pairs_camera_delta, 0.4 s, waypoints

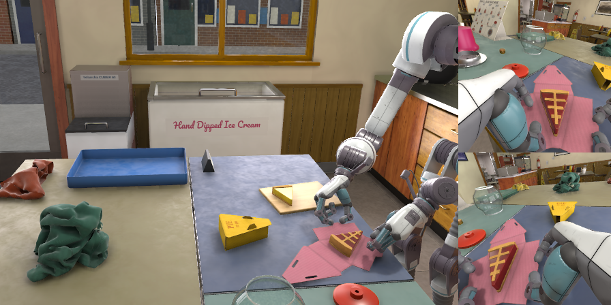R 343 233 1345, 12 95 -28, -97 5 -24, 11, tips 25 35 134, 27 78 136, 9 55 79. L 421 270 1251, -56 62 54, 48 -29 83, 20, tips 24 -30 133, 25 -87 135, 9 -54 92. Base. Camera 722, 3 -93 -36

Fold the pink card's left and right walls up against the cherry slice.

R: position x=-2 y=+6 z=+10 rotation rx=+0.0 ry=+0.0 rz=-0.1 grip=-11 thumb thumb_x=+1 thumb_y=+9 thumb_z=-4 index index_x=+2 index_y=-10 index_z=-5 middle middle_x=+0 middle_y=+0 middle_z=+0 | L: position x=+6 y=+11 z=-1 rotation rx=+1.3 ry=-0.6 rz=+1.6 grip=+1 thumb thumb_x=+0 thumb_y=+1 thumb_z=+0 index index_x=+0 index_y=+0 index_z=+0 middle middle_x=+0 middle_y=+0 middle_z=+0 | base forward=+0 left=+0 turn_left=+0.0
